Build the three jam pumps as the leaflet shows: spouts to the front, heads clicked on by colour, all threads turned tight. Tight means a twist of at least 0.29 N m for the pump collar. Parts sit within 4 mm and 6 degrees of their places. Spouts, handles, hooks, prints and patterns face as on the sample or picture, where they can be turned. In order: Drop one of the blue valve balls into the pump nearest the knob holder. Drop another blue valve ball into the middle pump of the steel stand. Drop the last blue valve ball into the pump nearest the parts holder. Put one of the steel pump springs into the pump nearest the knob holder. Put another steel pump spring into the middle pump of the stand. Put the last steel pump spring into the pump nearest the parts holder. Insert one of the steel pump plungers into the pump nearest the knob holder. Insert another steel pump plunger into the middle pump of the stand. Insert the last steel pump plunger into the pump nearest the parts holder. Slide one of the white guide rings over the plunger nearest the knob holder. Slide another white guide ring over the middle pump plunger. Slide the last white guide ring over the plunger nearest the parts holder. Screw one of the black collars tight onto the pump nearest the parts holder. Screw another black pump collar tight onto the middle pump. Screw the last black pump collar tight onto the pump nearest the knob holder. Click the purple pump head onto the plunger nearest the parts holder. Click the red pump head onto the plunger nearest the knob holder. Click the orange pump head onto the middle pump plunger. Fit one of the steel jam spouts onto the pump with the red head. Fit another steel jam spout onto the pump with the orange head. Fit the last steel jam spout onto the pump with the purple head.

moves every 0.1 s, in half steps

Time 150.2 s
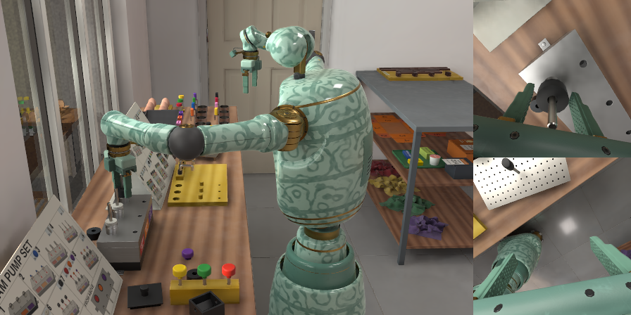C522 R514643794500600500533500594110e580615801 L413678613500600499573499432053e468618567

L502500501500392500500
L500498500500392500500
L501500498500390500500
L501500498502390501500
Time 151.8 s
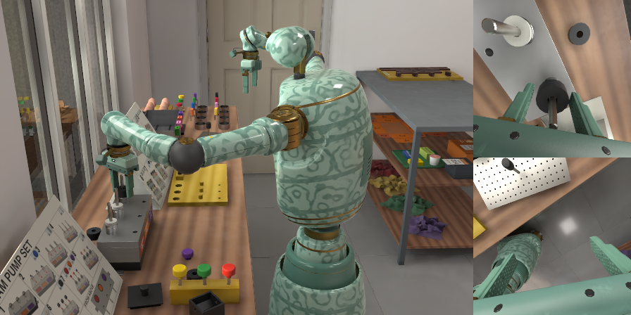C522 R514643794500600500533500594110e580615801 L413678613500600500414500552053e467627567

L502498501500390500500
L502500501500392500500
L500500500500392497500
L501498498501392498500
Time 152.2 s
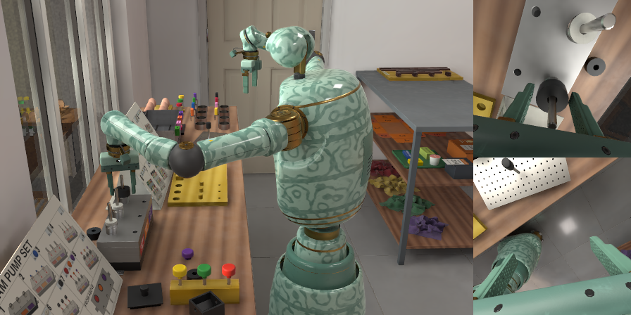C522 R514643794500600500533500594110e580615801 L413678613501600500404501471053e467630567

L501500498500400500500
L501500498500438500500
L502498501500478500500
hold
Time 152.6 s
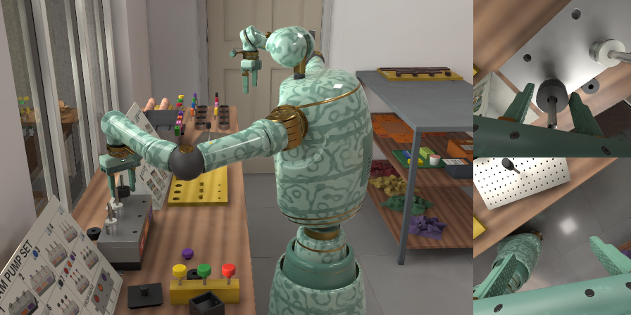C522 R514643794500600500533500594110e580615801 L413678613501600500422500437053e467632567

hold
L501500498500502500481
hold
hold
hold
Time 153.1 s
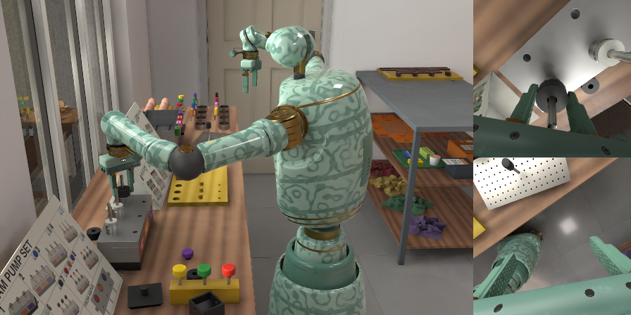C522 R514643794500600500533500594110e580615801 L413678613500600500422500438043e467632567

L502500501500508500500
L500500500500546500500
L500500500500586500500
L501500498500606500500
